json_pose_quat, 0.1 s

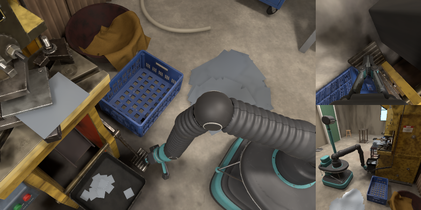R 566 267 147, 41 25 -88, 40 82 42, 0. Camera 376 523 1332, 24 -40 -89, -81 -58 4
{"arm": {"position": [0.566, 0.267, 0.147], "rotation": [0.170, 0.244, 0.938, 0.179], "gripper": 0.000}}

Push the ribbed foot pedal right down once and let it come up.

{"arm": {"position": [0.569, 0.267, 0.147], "rotation": [0.187, 0.244, 0.935, 0.178]}}
